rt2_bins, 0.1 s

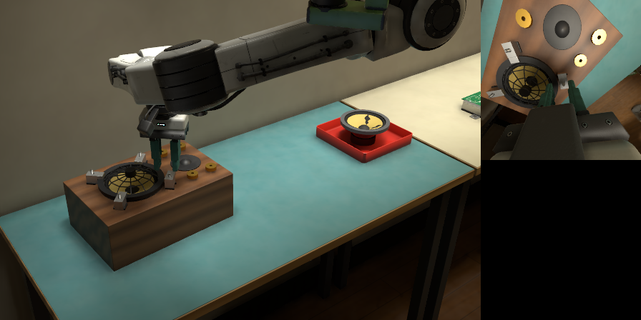R 799 -50 978, 1 0 -100, -98 -19 -1, 29. Base. Camera 329 967 1650, 25 -82 -51, -96 -29 0

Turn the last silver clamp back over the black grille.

0 127 129 127 128 128 128 176 128 128 128
